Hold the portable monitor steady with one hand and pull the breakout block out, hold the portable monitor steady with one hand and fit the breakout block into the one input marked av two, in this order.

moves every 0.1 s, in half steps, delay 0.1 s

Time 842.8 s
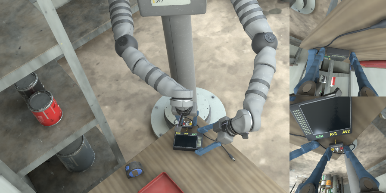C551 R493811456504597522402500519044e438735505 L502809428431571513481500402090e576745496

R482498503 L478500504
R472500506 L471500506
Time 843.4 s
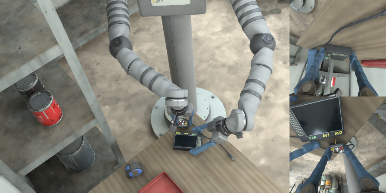C551 R487811456504598522402500519044e432735505 L496809429431571513481500402090e574746496

R481502493 L488502501
hold
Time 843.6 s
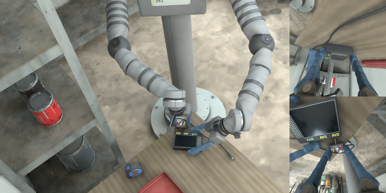C551 R486811456504597522402500519044e430736505 L495810430431571513481500402090e573746496

L498500501
hold
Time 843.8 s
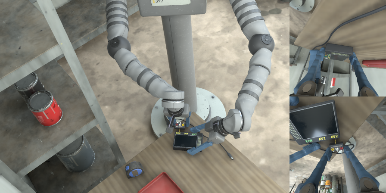C551 R485811455504597522402500519044e430736505 L494810430431571513481500402090e573746496

L500500500500500500474
hold
L500500500
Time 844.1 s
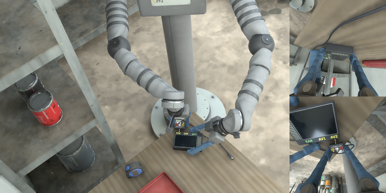C551 R485811455504597522402500519044e430736505 L494810430431571513481500402090e573746496

hold
hold
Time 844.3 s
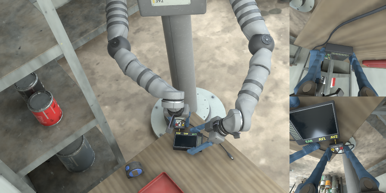C551 R485811455504597522402500519044e430736505 L494810430431571513481500402078e573746496

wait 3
R499500496
R498498494502500499500
